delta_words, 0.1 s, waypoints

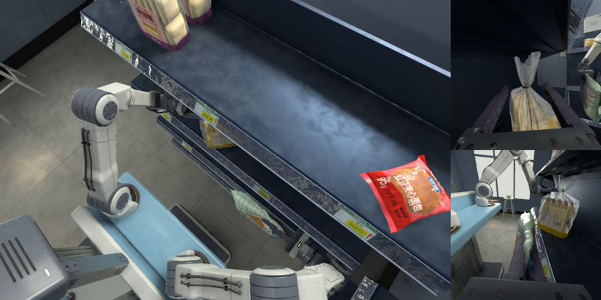R 80 806 57, -73 22 65, 67 1 75, 5. L -89 720 441, 97 -9 -23, -23 0 -97, 75. Camera 1884, -7 93 36, 100 7 0

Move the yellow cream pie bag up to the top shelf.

R right 0 tipaway 0 close 2 L right 32 near 8 cw 1 close 5
